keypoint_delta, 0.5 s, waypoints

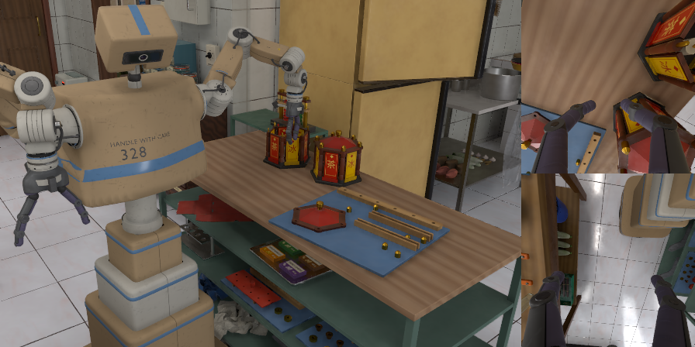R -448 547 995, 0 100 0, 74 0 68, 126, tips 0 -74 146, 0 74 147. L 129 619 1847, -1 100 0, 38 0 92, 36, tips 0 27 146, 0 -26 146. Base. Camera 790, 0 38 92, 100 -1 0

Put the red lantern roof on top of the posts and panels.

R500500500500500500500500500 L541512306504501494499501505t500500500i500500500 B500500500
